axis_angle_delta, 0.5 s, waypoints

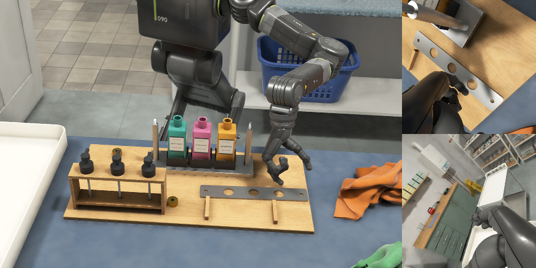R 497 -186 536, 83 53 -18, 50 -85 -17, 96, tips 15 -12 123, 21 106 124, 4 106 125, -13 107 122, -28 104 102. L 481 534 86, 12 70 -71, -24 71 66, 47, tips 15 -4 123, 15 -89 124, 6 -44 74, -10 -40 66, -22 -39 60. Base. Camera 1506 694 933, -75 -31 -59, -40 92 3

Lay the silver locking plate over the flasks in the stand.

right position: 0.0 0.0 0.0; rotation: 0.77 -0.64 -0.02 0.1
left position: 0.0 -0.1 -1.5; rotation: 0.08 -1.00 -0.01 0.4; gripper: 4.7; thumb: -0.1 0.1 0.0; index: 0.0 0.1 0.0; middle: 0.0 0.0 0.0; ring: 0.0 0.0 0.1; little: 0.0 0.0 0.0
base: 0.0 0.0 0.0
